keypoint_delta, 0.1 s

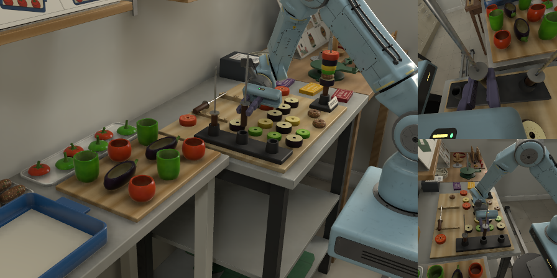R 99 514 1215, -49 35 -80, -85 0 53, 17. Camera 636, 1 45 90, 100 -2 0

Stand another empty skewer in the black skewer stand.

R499511500485500509513500491
